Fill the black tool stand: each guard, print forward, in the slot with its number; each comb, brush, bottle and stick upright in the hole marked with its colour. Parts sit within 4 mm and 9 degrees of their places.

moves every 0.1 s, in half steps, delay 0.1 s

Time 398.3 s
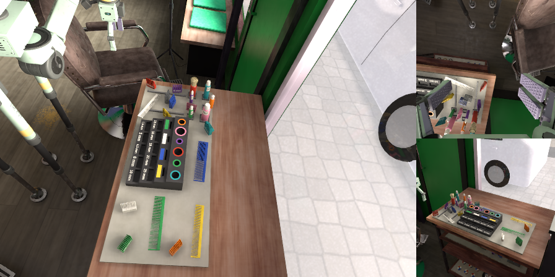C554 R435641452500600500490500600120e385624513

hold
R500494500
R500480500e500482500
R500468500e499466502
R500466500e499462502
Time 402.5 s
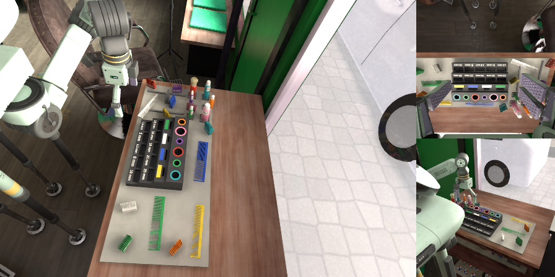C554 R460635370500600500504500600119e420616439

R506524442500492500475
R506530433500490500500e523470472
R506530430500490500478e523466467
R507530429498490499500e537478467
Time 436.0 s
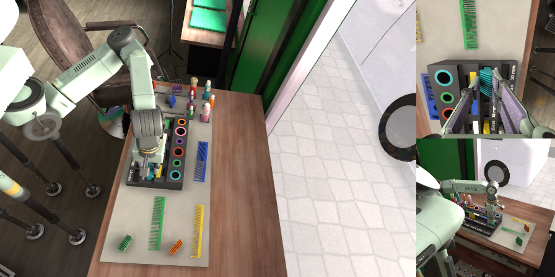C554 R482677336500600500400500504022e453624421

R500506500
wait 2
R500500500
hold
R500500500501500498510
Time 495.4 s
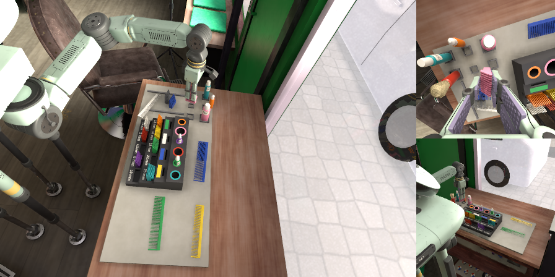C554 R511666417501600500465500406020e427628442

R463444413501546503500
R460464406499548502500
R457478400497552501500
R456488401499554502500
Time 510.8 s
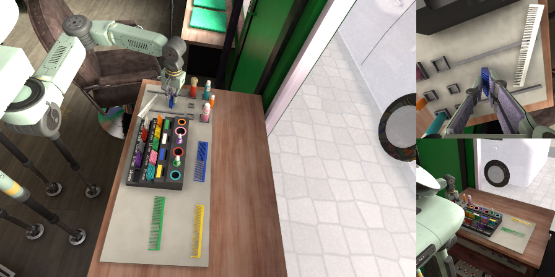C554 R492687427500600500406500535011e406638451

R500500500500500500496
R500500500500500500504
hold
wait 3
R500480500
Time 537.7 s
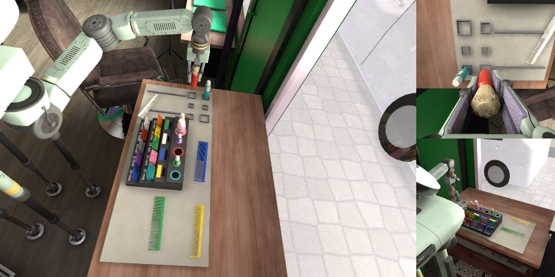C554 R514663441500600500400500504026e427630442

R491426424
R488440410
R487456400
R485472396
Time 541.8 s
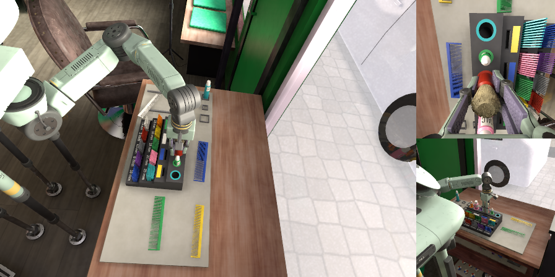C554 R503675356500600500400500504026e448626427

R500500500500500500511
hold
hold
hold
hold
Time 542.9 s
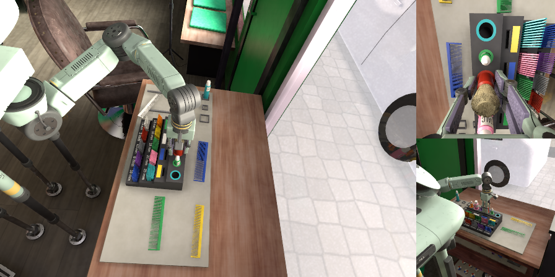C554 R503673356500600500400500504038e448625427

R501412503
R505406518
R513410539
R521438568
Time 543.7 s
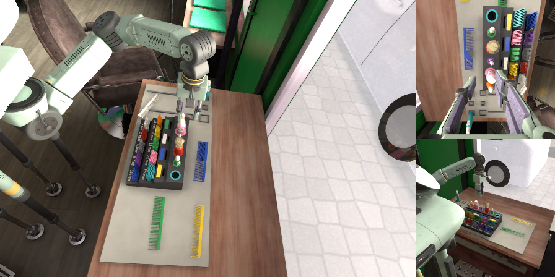C554 R509646375500600499400500504038e442617427

R533498606
R533500606
R535502607
R536504605
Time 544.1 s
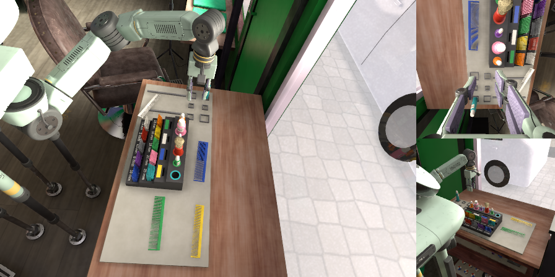C554 R516644398499600499400499504038e440619430

R536508605
R535512607
R532520603
R533532601
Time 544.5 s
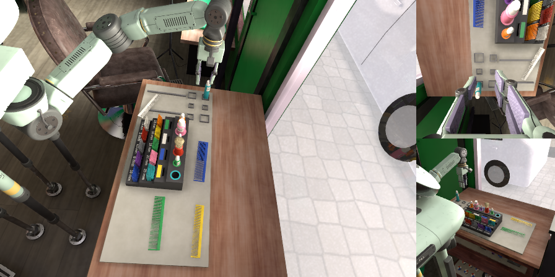C554 R523646420499600499400499504038e441621430

R531546593
R527560578
R520570558
R512564534
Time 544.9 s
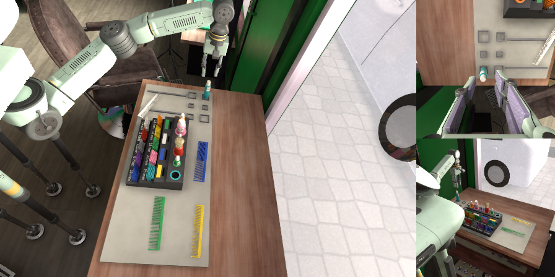C554 R529654440499600499400499504038e446626429

R506546513
R502524504
hold
R501500498
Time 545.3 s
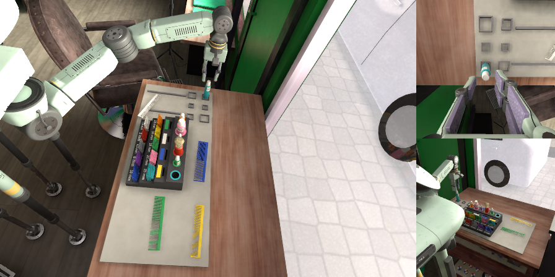C554 R530665444500600500400500504038e446631431

hold
hold
hold
R498516499
R498532499
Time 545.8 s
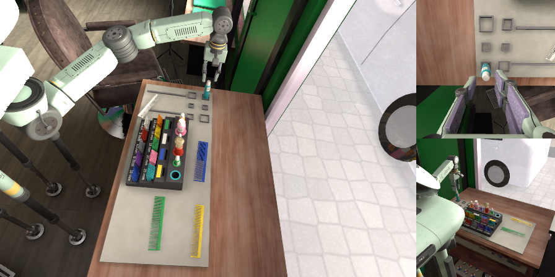C554 R531665444500600500400500504038e446631431

R500546500
R500548500
R500544500
R500534500
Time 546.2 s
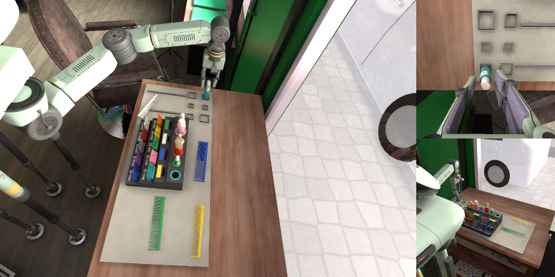C554 R530674444500600500400500504038e444635434

R500520500
R500508500
hold
R500500500501500498479
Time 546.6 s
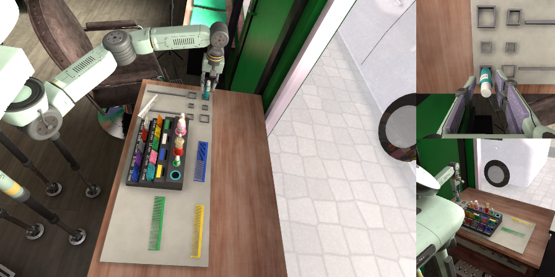C554 R530678444500600500400500504038e443638435

hold
hold
hold
hold
hold
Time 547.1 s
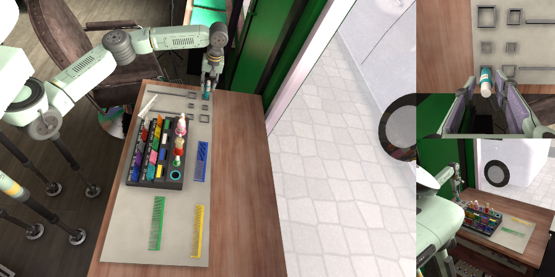C554 R530678444500600500400500504037e443638435

hold
hold
hold
hold
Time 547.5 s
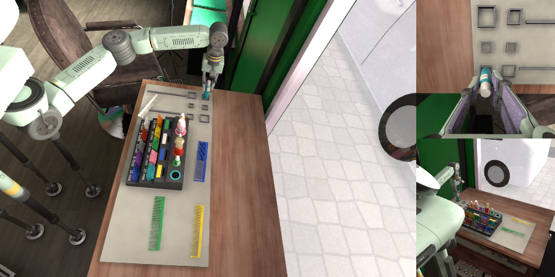C554 R530678444500600500400500504023e443638435

hold
hold
R499480502
R498458499
R499430497
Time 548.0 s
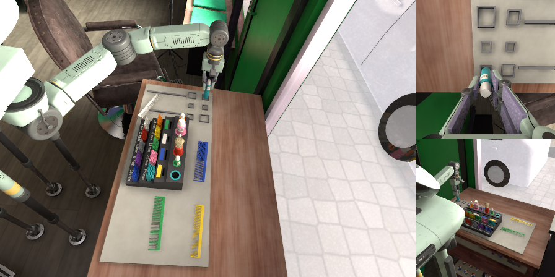C554 R530675444500600500400500504023e443637435

R499410494
R497396486
R495394478
R491400466
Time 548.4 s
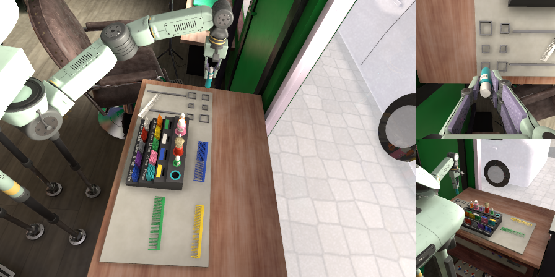C554 R530656442501600500400501504023e445628430

R488404452
R483424433
R479444413e485462490
R475470404e477474502
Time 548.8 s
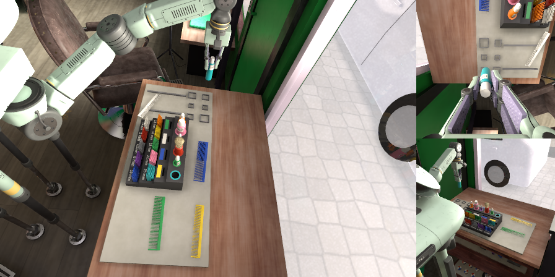C554 R527638430501600501400501504023e446618424

R471488396e476486511
R471498392e485492509
R472502395
R473504396
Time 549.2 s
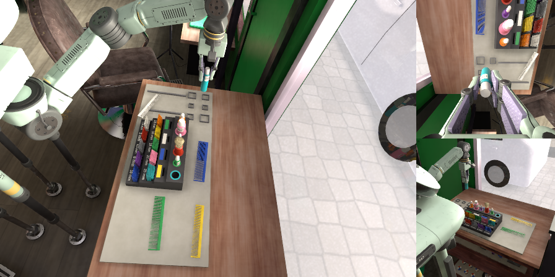C554 R521635408501600501400501504023e442613425

R473502393
R473502393
R474500391
R473500393
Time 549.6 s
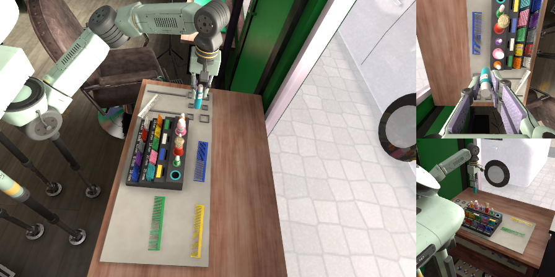C554 R515635385501600501400501504023e442611424

R472502395
R472506395
R473510393
R473518396499500502500
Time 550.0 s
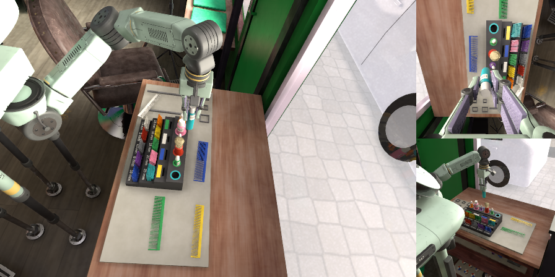C554 R510636363501600501400501504023e445609418

R475526397e540514466
R477540405e541524472
R478554415e534522476
R484568436
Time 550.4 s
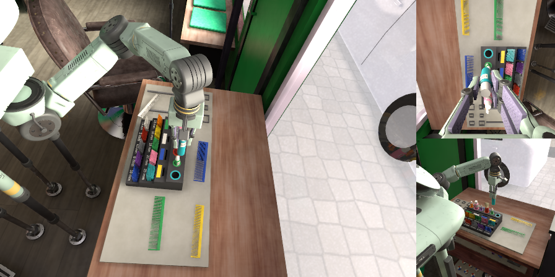C554 R504643342500600501400500504023e453610411

R488578455
R495568478
R499546494
R500520500
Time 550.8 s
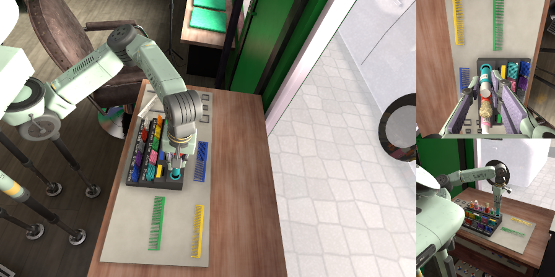C554 R502657333500600501400500504023e458615409

R499506502
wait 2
R500500500
R501504498
R501508498
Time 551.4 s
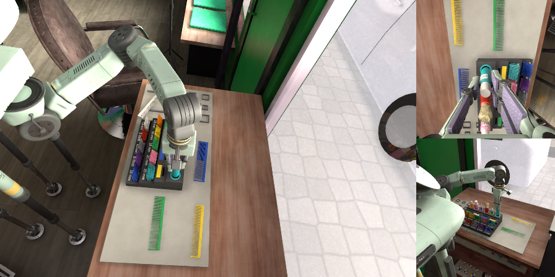C554 R502659333500600500400500504023e458616410

R500510500
R499510502
R500510500
R500510500
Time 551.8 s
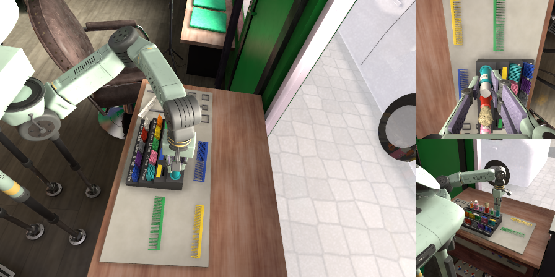C554 R502661333500600500400500504023e458617410

R500510500
R500508500
R500508500
R500510500
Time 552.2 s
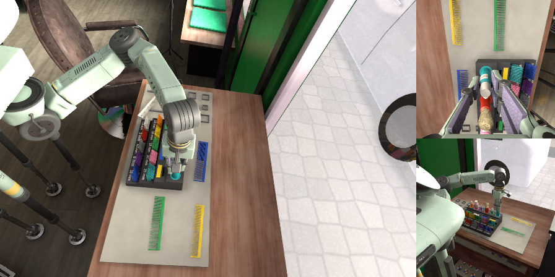C554 R502663333500600501400500504023e459618410

R500510500
R500510500
R500510500
R500510500
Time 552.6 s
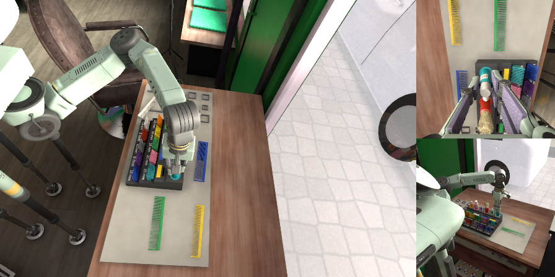C554 R502665333500600501400500504023e459619411

R500510500
R500510500
hold
hold
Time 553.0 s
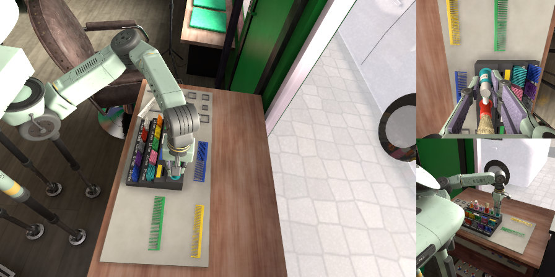C554 R502668333500600501400500504023e459620411

R500500500500500500510
R500500500500500500509
hold
hold
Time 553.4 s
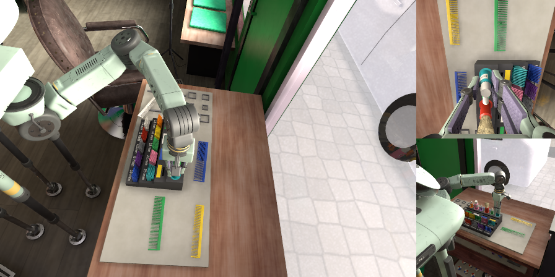C554 R502668333500600500400500504026e459620411

hold
hold
R499480502
R500456500
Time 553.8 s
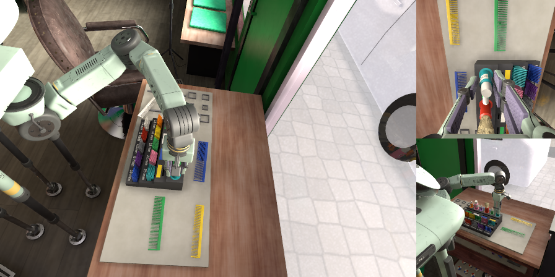C554 R502667333500600501400500504032e459620411

R505432489
R509422470500500500503
R522444438
R533476410500502500504
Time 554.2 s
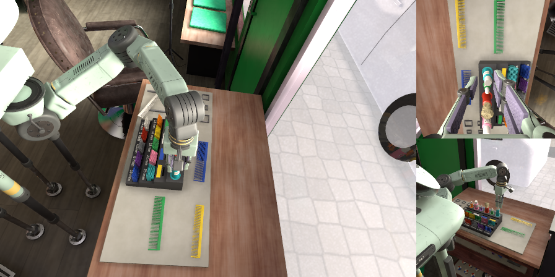C554 R504653329500600500400500504034e459615406

R540496395
R540500391
R539506392498502499500
R541516393499502497504
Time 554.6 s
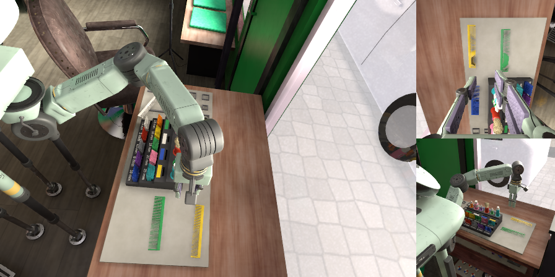C554 R512651307499600500400499505036e468613385

R539538400499502497500
R535558406
R527580427
R521596444
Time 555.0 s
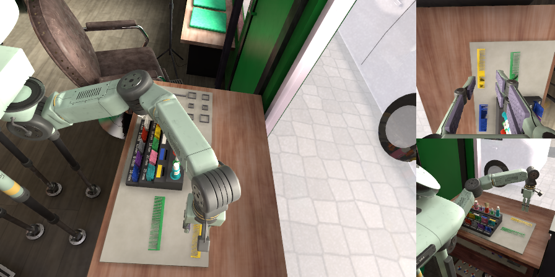C554 R520660287499600500400499506040e474618363

R516604463498502499500
R509600478
R504578490
R502552497
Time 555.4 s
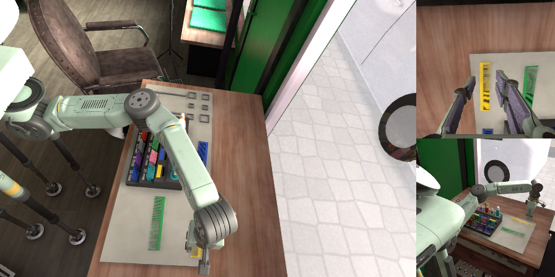C554 R523681280499600500400499507040e477629357

R500528500
hold
hold
hold
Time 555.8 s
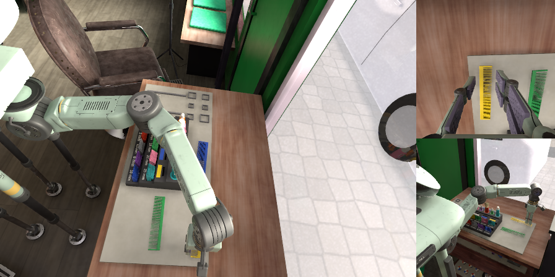C554 R523686279500600500400500507040e479632358

R500512500
R499524497
R499530497
R499528497
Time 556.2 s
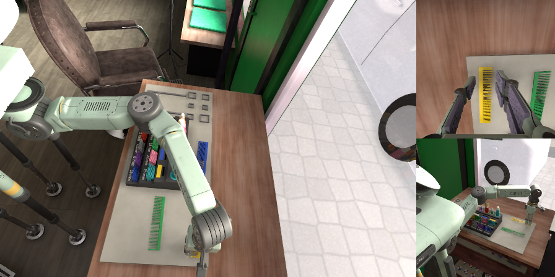C554 R523689279500600500400500507040e479633358

R500524500
R500520500
R500512500
hold
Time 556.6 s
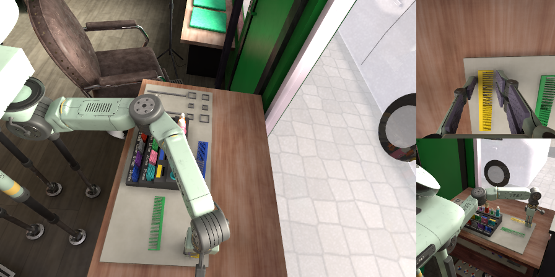C554 R523693279500600500400500507040e479635358

R500508500500500500490
R500508500500500500490
R500508500500500500490
R503508499500500500486
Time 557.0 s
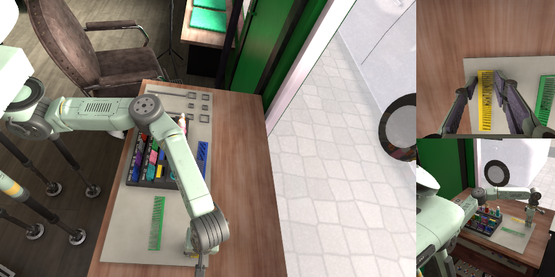C554 R522693279500600500400500507034e479635358

hold
hold
hold
hold
R502488501
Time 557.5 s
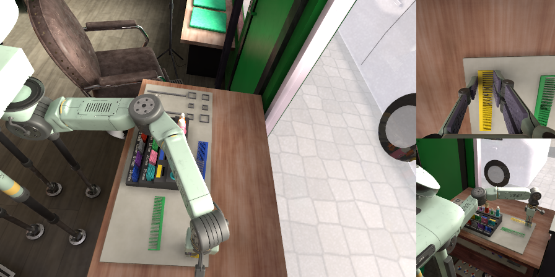C554 R522693279500600500400500507029e479635358

R501464503497498501500
R496430510493492500500
R492406521486484500500
R489398533474474500500
